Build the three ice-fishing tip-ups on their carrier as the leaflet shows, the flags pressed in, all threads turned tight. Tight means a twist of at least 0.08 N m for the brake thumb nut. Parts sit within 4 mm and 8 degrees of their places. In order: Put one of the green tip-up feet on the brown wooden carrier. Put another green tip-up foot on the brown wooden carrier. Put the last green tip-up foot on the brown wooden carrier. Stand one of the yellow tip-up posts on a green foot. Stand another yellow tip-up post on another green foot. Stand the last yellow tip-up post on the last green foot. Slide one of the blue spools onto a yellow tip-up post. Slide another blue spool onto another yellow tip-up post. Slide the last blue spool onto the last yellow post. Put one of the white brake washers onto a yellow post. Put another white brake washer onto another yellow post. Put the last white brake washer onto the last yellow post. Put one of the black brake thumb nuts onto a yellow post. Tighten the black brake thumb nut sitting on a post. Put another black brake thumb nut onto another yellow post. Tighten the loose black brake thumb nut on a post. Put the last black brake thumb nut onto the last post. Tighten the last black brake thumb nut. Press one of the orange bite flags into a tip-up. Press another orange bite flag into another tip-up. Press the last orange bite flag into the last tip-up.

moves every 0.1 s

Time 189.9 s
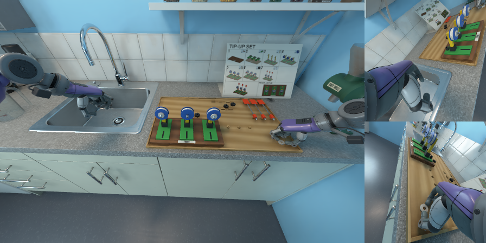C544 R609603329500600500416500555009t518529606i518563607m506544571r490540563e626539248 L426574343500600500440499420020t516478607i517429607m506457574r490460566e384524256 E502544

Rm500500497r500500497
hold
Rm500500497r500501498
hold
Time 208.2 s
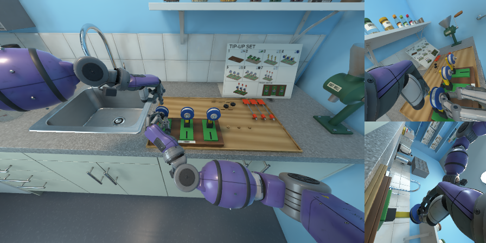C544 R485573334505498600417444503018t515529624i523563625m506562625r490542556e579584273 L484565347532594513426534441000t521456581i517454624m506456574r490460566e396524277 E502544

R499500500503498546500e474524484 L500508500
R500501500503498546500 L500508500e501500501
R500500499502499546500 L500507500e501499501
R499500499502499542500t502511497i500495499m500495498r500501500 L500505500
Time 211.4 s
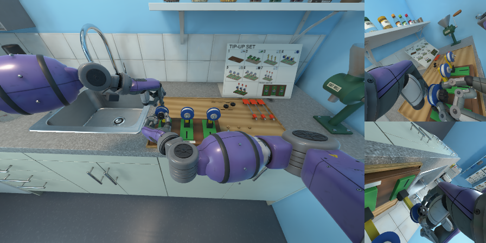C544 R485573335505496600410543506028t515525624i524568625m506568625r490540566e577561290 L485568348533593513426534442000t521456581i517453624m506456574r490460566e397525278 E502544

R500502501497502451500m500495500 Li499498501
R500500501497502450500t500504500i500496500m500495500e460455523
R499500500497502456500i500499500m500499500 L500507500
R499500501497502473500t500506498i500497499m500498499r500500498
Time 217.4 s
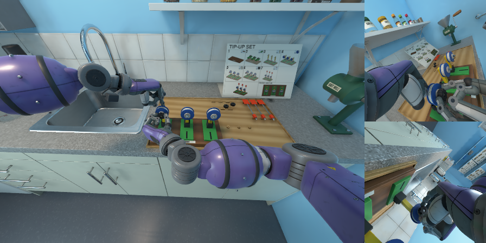C544 R485573336506498600401508506019t515529624i524563626m506563625r490541559e579569286 L484568347533594513426534442000t521456580i517448626m506456574r490460566e396525278 E502544

R500501500504497557500e503557451 Li498492501
R500501500504498554500e489548456 Li499495501
R499501500504498554500t502509498r500501498e478540464 Li499495500
R499501500504498554500 Li499496500
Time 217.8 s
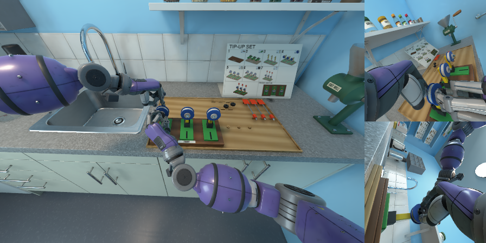C544 R485573336506498600425434503019t515529624i524563626m506563625r490542556e576589268 L485568347533594513426534442000t521456580i516447626m506456574r490460566e396525278 E502544

R499501499504498555500e463521485
R499501500503498556500t502507499i499496499r500501500
R499501500503498556500t501503499i500498499m500499499 Li499496500
R499501499503498556500t500499500i500501500m500501500r500500501 Li499497500
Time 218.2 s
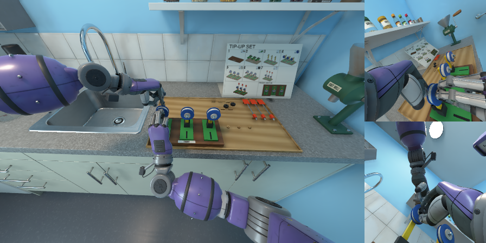C544 R485573336504498600497400498020t514529624i524563626m506564625r490543556e558597263 L485568347533594513426534442000t521456580i517448626m506456574r490460566e396525278 E502544

R499501499503499538500r500499500 Li499498500
R500501500501500515500t500498500i500502500m500501500
R501500500500500503500t501498500i500502500m500502500
Rt501496500i500505500m500505500r500500501 Li499497500
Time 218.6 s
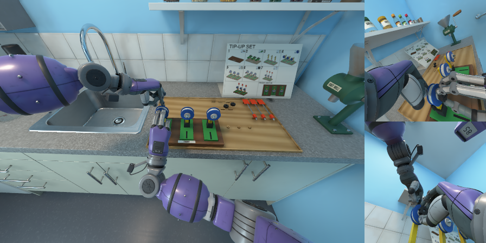C544 R485573335504497600520402496025t514526624i524566626m506566625r490542556e548598261 L485568347533594513426534442000t521456580i517449625m506456574r490460566e396525278 E502544

Ri500505500r500499505
R499501501r500499505
Rt501500500r500499506
R500501501500500501500t500501500r500499505 L500507500
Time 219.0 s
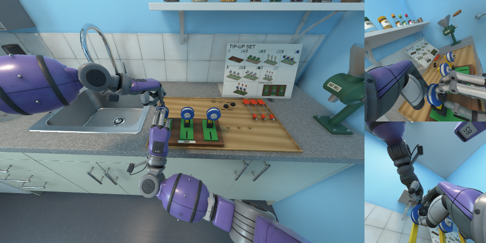C544 R485573335504497600520402496031t515523624i524570626m506570626r490541563e548598261 L485568347533593513426534442000t521456580i517449625m506456574r490460566e396525278 E502544

R501501502500500499500 L500508500
R500501502499501482500r500500502e519497506
R500501501498501463500
R501500501498501453500r500500501
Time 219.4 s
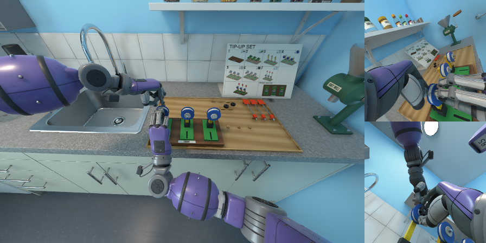C544 R485574336505498600485401498031t515524624i524570626m506570626r490540565e556597263 L485568347533593513426535442000t521456580i517449625m506456574r490460566e397525278 E502544

R501500501498501451500
R500500501498501451500e541488507
R500501500498501450500
R500500500498500450500e531481513
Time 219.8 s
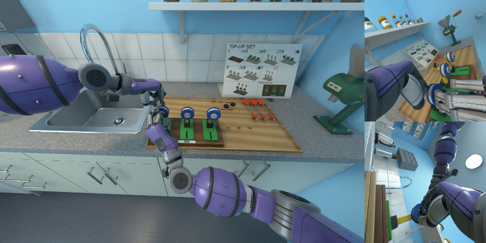C544 R485574336505498600423436502031t515524624i524570626m506570626r490540566e573592265 L485568347533593513426535442000t521456580i517449625m506456574r490460566e396525278 E502544

R500499500498500452500e525473523
R499499501498501451500
R499501501498501451500e509456541
R500502501498501450500
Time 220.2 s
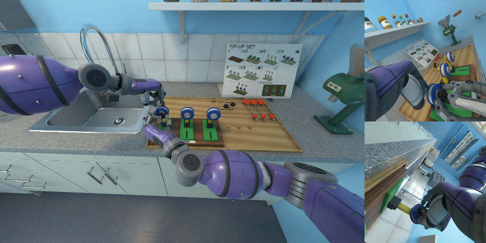C544 R485573336504496600400503504031t515524624i524570626m506570626r490540566e581578278 L485568347533593513426535442000t521456580i517449625m506456574r490460566e396525278 E502544

R501502501497501449500t500502500i500496500m500497500e490447543
R499502501496502451500t500505500i500493500m500494500
R499501501497502450500i500493500
R500501501497502450500t500504500m500496499e463453528
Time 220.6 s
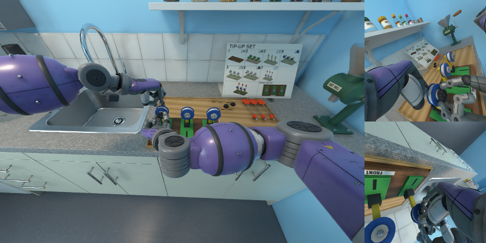C544 R485573336504496600429570505022t515527625i524563626m506565626r490540566e573557294 L485568347533593513426535442000t521456580i517449625m506456574r490460566e396525278 E502544

R500500500497501453500t500502499i499498499m500499499
R499500501497501470500t500506498i499497498m500497498r500500498
R499501501498501492500t499507498i499496498r500500497
R499501501500500520500i499495499m500496499r500500497 Li499497500
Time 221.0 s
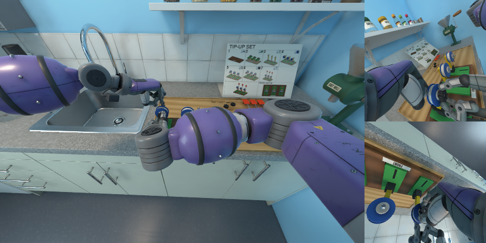C544 R485573336504497600453588504020t516529624i524563625m506564625r490540564e562546300 L485568348533593513426535442000t521456580i517450625m506456574r490460566e397525278 E502544

R500501501501499543500r500500497
R500500500502499554500i500497499r500500497
R500500500503499557500t501507498r500500497e536552465
R499499500503498558500r500501497
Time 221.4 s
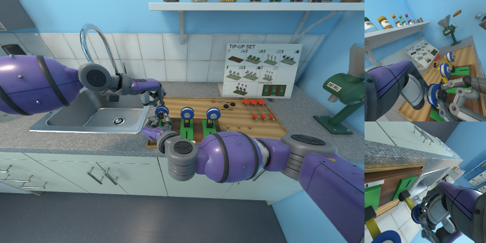C544 R485574336505498600405530506019t515529624i524562625m506564625r490540560e577564289 L485568348533593513426535442000t521456580i517450625m506456574r490460566e396525278 E502544

R499499500503497557500
R500500500504498554500r500501497e501557450 Li499497500
R500501500504499552500e488548454
R500501500503498550500 Li499497500
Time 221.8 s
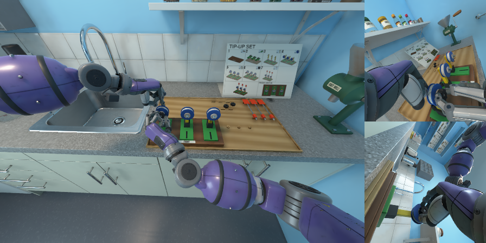C544 R485573336505498600408461504019t516529624i524562625m506564625r490542557e578587269 L485568347533593513426535442000t521456580i517449625m506456574r490460566e396525278 E502544

R500501500503498549500t499506499r500501499
R500501500503499550500
R500500500503499554500 L499508500
R500500500503499555500t500503500i499498500m500497499
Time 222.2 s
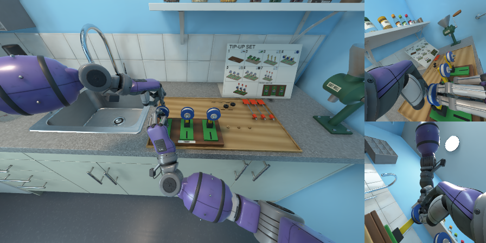C544 R485574336504498600469405499019t515529624i524563625m507565625r490543556e564597260 L485568347533593513426535442000t521456580i517449625m506456574r490460566e397525278 E502544

R500500500503499556500t501500500i500499500m500499500e449505498
R500500500502499546500t500499500i500501500m500501500
R500500501501499523500t500498500m500501500
R501500501500500507500t500498500i500502500m500502500
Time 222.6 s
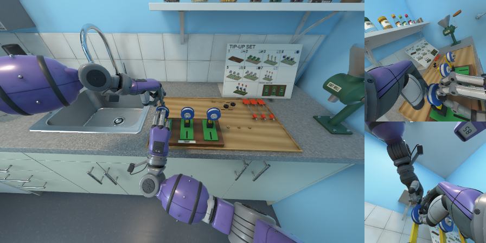C544 R485573336504497600521402496023t515528624i525565625m507567626r490543556e548598259 L485568347533593513426535442000t521456580i517449625m506456574r490460566e397525278 E502544

Rt500497500i500503500m500502500
Rt500499500m500502500
Rt500499500i500503500m500502500r500499503
Rt500499500r500498506
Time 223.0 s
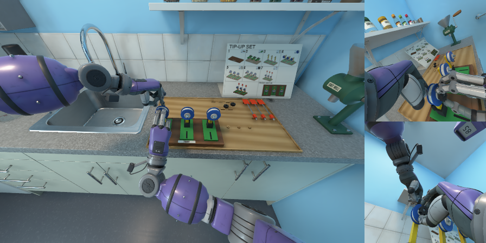C544 R485573336505497600521402496028t515526624i525568625m507569626r490542558e547598259 L485568347533593513426535442000t521456580i517449625m506456574r490460566e397525278 E502544

Rt500498500i499502500r500498506
Rr500499506
R499501501499500490500
R499501501499501470500r500500503
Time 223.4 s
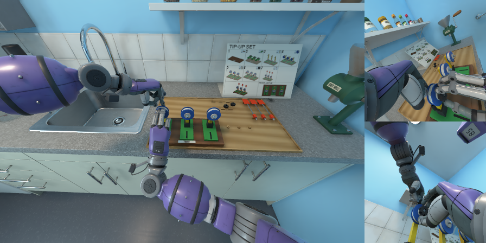C544 R485574336504498600510401497030t515524624i524569625m507570626r490540565e549598259 L485568348533593513426535442000t521456580i517449625m506456574r490460566e397525278 E502544

R501500501498501456500
R501500501498501451500
R500501501498501451500
R500501501498501451500e536490504
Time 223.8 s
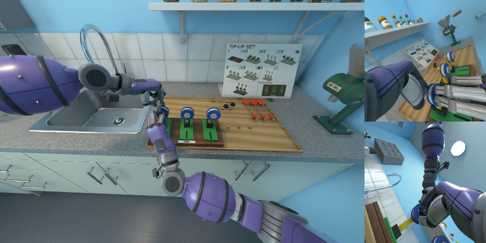C544 R485574336505498600443418501030t515524624i524569625m507570626r490540566e566597260 L485568347533593513426535442000t521456580i517449625m506456574r490460566e396525278 E502544

R500500500498501451500e533487509
R500499500498501452500m500500499e529478521
R500500500498501453500e524469533
R500500501498501451500
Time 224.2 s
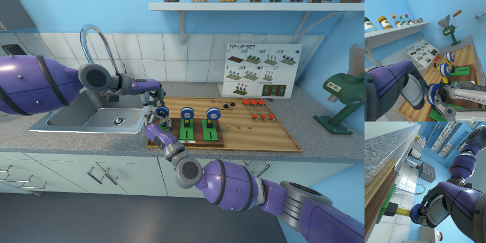C544 R485573336505497600406467504030t515524624i524569625m507569625r490540566e578588269 L485568348533593513426535442000t521456580i517449625m506456574r490460566e396525278 E502544

R500502501497501451500e507453545
R499502501497501451500
R500502502497502450500t500504500i500495500m500496500
R500502501497502450500e475452539
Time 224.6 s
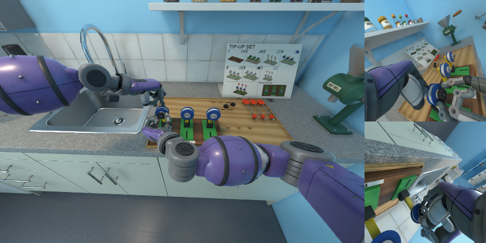C544 R485573336505496600412547506026t515526624i524567625m507567625r490540566e577568287 L485568348533593513426535442000t521456580i517449625m506456574r490460566e396525278 E502544

R499501500496502451500i500495500m500496500
R499500501496502451500t500503500i500497500m500496500
R499500501497501460500t500499500i500499500m499500500
R499501501498501480500t500504499i500498499m500499499r500500499
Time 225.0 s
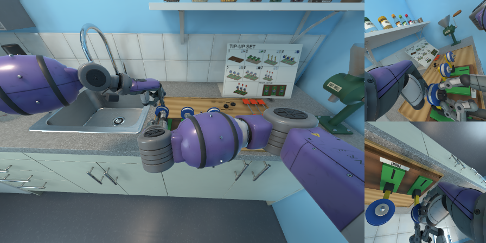C544 R485573335504496600456590505023t515527624i524564626m506565625r490540566e564551298 L485568347533593513426535442000t521456580i517449625m506456574r490460566e397525278 E502544

R500501501499501506500t500508498i499496499m500498499r500500497
R500501501501500533500
R500500501502499550500i499496499m500497499r500500497
R500500501502498556500t502507499r500500497e539546467
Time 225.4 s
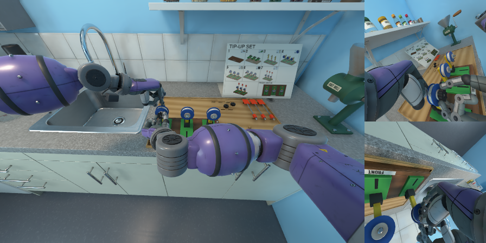C544 R485573336506497600425565506020t514528624i523563625m506564625r490540563e571560293 L485568347533593514426535442000t521456580i517450625m506456574r490460566e396525278 E502544

R500500501503497557500
R499500500504498556500r500500497e519555452
R500500500504498554500
R500501500504498551500r500501497e492551449
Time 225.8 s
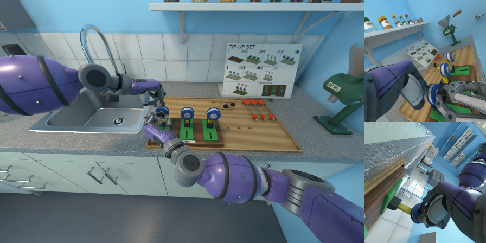C544 R485573336506498600402480505020t516529624i523563625m507564624r490540559e579582274 L485568348533593513426535442000t521456580i517449625m506456574r490460566e396525278 E502544

R500502500503498549500 Li500497500
R500502500503498547500e476532466
R500502501503498546500t500507498r500501499
R499501501503498549500e468512492
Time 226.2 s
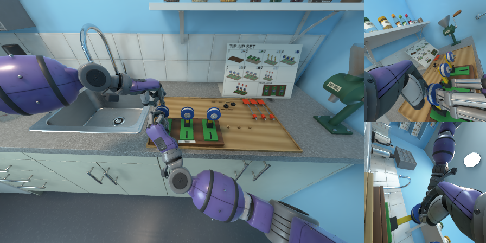C544 R485573336505498600438422501020t515529624i524564625m507564625r490542557e570596260 L485568347533593513426535442000t521456580i517449625m506456574r490460566e396525278 E502544

R499501500503498553500t500506499m499496499r500501499 Li499498500
R499501500503498556500t500503500i500498500m500498500
R499500500503498556500t501500500i500499500m501500500r500499501
R500500500502499542500t501499500i500501500m500501500r500499501
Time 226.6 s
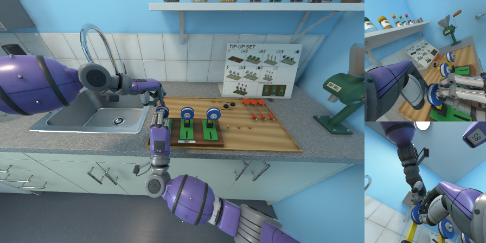C544 R485573336504497600513401497022t515528624i524564626m507565625r490542557e551599258 L485568347533593513426535442000t521456580i517449625m506456574r490460566e397525278 E502544

R500500500501500519500t501498500i500502500m500502500
Rt501498500i500503500m500502500
Rt500497500i500503500m500503500
Rt500498500i500503500r500500501
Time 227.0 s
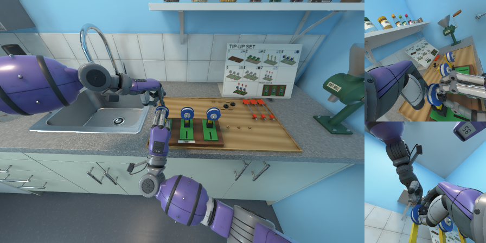C544 R485573335504497600522402496027t515525624i524568626m507568625r490541557e546599257 L485568347533593513426535442000t521456580i517449625m506456574r490460566e396525278 E502544

Ri500503500r500499504
R500501501t500499500m500501500r500499506
Rr500499506
R500501502500500501500r500500504
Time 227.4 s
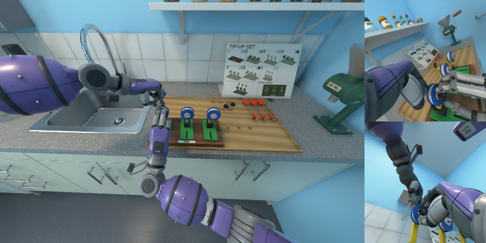C544 R485573335504497600522402496030t515524624i524570626m507569625r490540564e546599257 L485568347533593513426535442000t521456580i517449625m506456574r490460566e396525278 E502544

R500501503r500500503
R500500503499501488500
R500500502498501468500
R500500501498501455500e545496506
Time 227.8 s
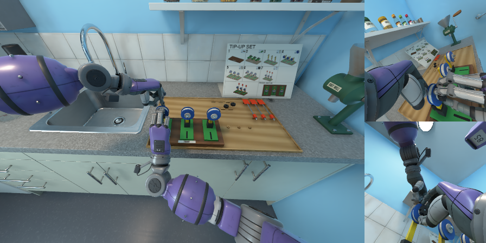C544 R485573336505498600502400498030t515524624i524570626m507569625r490540566e552599258 L485568347533593513426535442000t521456580i517449625m506456574r490460566e397525278 E502544

R501501501498501450500
R500501501498501450500
R500500501498501450500e536493502
R500500500498501451500e531488509
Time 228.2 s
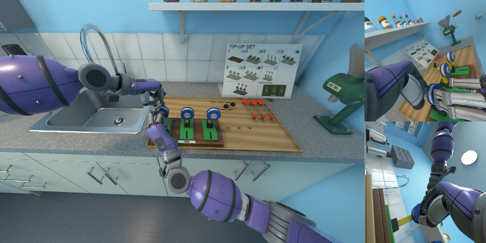C544 R485574336505498600427431502030t515524624i524570626m507569625r490540566e569596259 L485568347533593513426535442000t521456580i517449625m506456574r490460566e396525278 E502544

R500500500499501453500e528480519
R500500501499501455500e523471531
R500500501498502453500
R499501501497502451500e509453548
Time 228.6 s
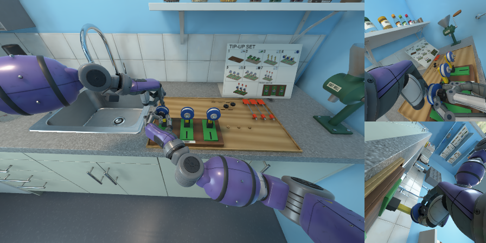C544 R485573336505496600402483505030t515524624i524570626m507570625r490540566e579585271 L485568348533593513426535442000t521456580i517449625m506456574r490460566e396525278 E502544

R499502501497501450500
R500502501497502450500t500504500i500494500m500495500
R500502500497502450500e477452540
R500501501496502451500t500504500i500494499m500495500
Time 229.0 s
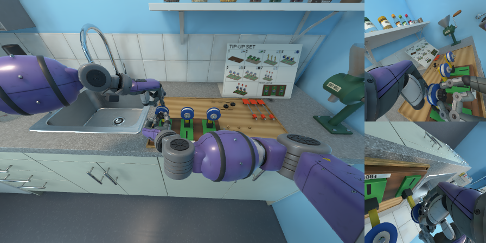C544 R485573336504495600422562507023t515527624i524565626m507565625r490540566e575565290 L485568348533593513426535442000t521456580i517449625m506456574r490460566e396525278 E502544

R500500501496502450500t500504500m500497500
R499501501497502461500t500502499i500498499m500499499
R499501501498501480500t500507498i499496499m500498498r500500498
R499501501499500506500m500498499r500500497
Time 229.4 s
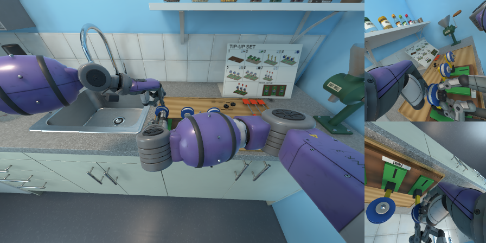C544 R485573336504496600455589505020t516528624i524563625m507564624r490540565e563552298 L485568347533593513426535442000t521456580i517450625m506456574r490460566e397525278 E502544

R500500501501499533500t499505499i499498500r500500497
R500500501502499550500r500500497 Li499496500
R500500501502498556500t501505499i500498500r500500497
R500500501503498557500t502506499i500497499m499497499r500500497e530551458
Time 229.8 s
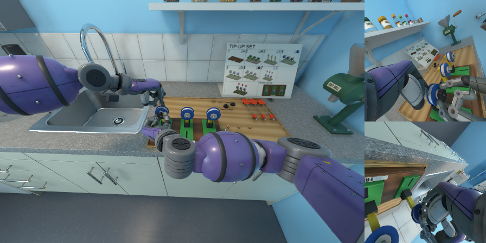C544 R485573336505497600408538506020t514528624i524563625m507565625r490540561e575566289 L485568347533593514426535442000t521456580i517449625m506456574r490460566e396525278 E502544

R500500500503498558500t502507498m499496499r500501497
R500500500503498555500r500501497e503555447
R500500500504498552500t501508498i499496499
R500501500504498547500i499495499r500501498e480541453
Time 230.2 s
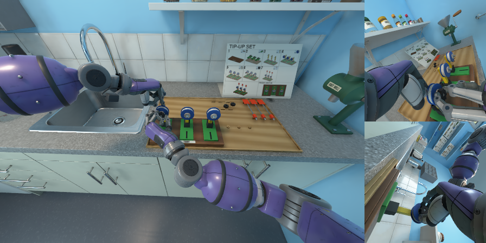C544 R485573336506498600405469505019t515529624i524563625m506563625r490541558e577589267 L485568347533593513426535442000t521456580i517449625m506456574r490460566e396525278 E502544

R500502500503498545500
R499502501503498544500e474517483
R499501500503498547500t501507499r500501499
R500501500503498552500 Li500498500
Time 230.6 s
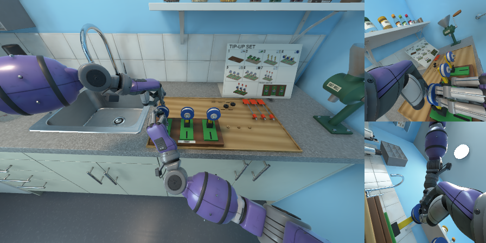C544 R485573336505497600453412500019t514530624i524563626m506564625r490543556e566598258 L485568347533593513426535442000t521456580i517449625m506456574r490460566e396525278 E502544

R499500500502498555500t501503499i499497499m500498499
R499500500502498556500t500500499i500499500m500499500r500499501
R500500501502499544500t500499500i500501500m500501500
R500501501501500521500t500499500i500502500m500502500
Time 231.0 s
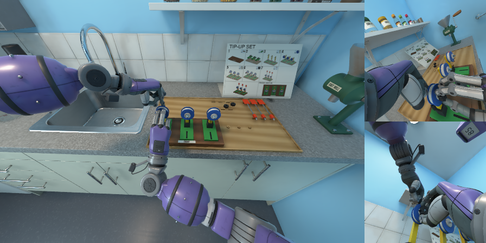C544 R485573336504497600521402496022t514528624i524564626m506565625r490542557e547600256 L485568347533593513426535442000t521456580i517449625m506456574r490460566e397525278 E502544

R500501501500500506500t500498500i500503500m500503500 Li499497500
Rt500497500i500503500m500503500
R500500501t500498500i500503500m500503500
Rt501499500i500504500r500499504
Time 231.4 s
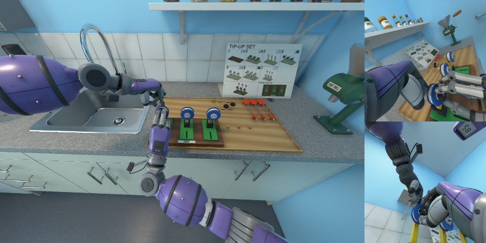C544 R485573336504497600523403496027t514526624i524567626m506568625r490542557e545600256 L485568347533593513426535442000t521456580i517449625m506456574r490460566e396525278 E502544

Rt501499501r500499505
Rt501498501i500501500m500501500r500499506
Rr500499505
R500500501499501488500
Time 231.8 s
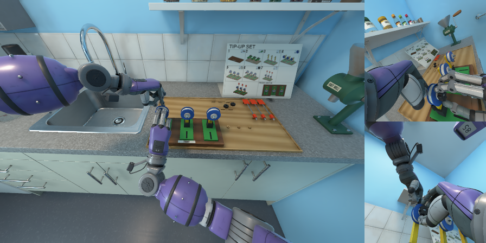C544 R485573336504497600521402497031t515524625i524570626m506570625r490540564e545600256 L485568347533593513426535442000t521456580i517449625m506456574r490460566e396525278 E502544

R500500501498501468500r500500502e532499506
R501501501498501455500
R501501501498501451500r500500501
R500500501498501451500
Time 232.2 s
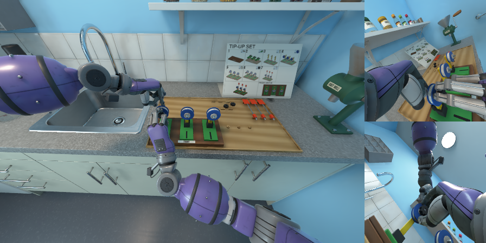C544 R485573336505498600457410500031t515524625i524570626m506570625r490540566e561599258 L485568347533593513426535442000t521456580i517449625m506456574r490460566e396525278 E502544

R499500500498501451500e535492502
R500501500498501453500e531488508
R500500501498501455500e527483517
R500500501498501456500
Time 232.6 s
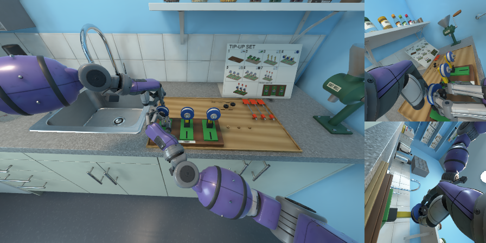C544 R485573336505497600410457504031t515524625i524570626m506570625r490540566e574594261 L485568348533593513426535442000t521456580i517449625m506456574r490460566e396525278 E502544

R499500501498501454500e520463542
R500501501498501451500
R500502501497501451500e502450549
R500502501496501451500t500505500i500494500m501496500
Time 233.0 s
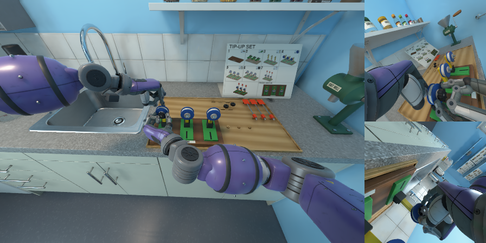C544 R485573336505496600402518506031t515524625i524570626m506570625r490540566e579576280 L485568348533593513426535442000t521456580i517449625m506456574r490460566e396525278 E502544

R499502501497502451500t500506500m501495500
R499501501497502452500t500506500i500494500m500495500e470456534
R499500501497502452500t500502499i499498499m500499499
R500500501497502458500t500506498i499497499m500499499r500500499
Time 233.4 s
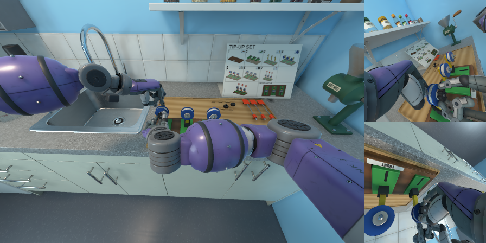C544 R485573336504495600445584506021t515528624i524564625m506565625r490540566e568557295 L485568348533593513426535442000t521456580i517450625m506456574r490460566e397525278 E502544

R500501500497501478500t500508498i499496499m500498499r500500497
R499501500499500503500m500497499 Li499496500
R499501501501500530500i500495499m500496499r500500497
R500501501502499548500t500508498r500500497
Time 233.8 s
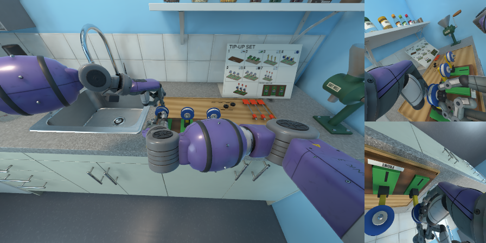C544 R485574336505496600432573506019t515529624i524562625m507564625r490540562e567557295 L485568348533593513426535442000t521456580i517450625m506456574r490460566e397525278 E502544

R500500501502498557500
R500500501503498557500t502509498r500500497e530550459
R499500500503498556500
R499500500504497556500r500501497
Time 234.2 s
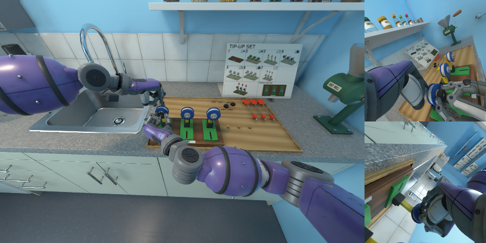C544 R485573336506498600400499506019t515529624i524562625m507564625r490540559e579578279 L485568347533593513426535442000t521456580i517449625m506456574r490460566e396525278 E502544

R500500500504498551500e490552444
R500500500503498544500
R500501500503498542500r500501499e476529463
R500502500503499542500
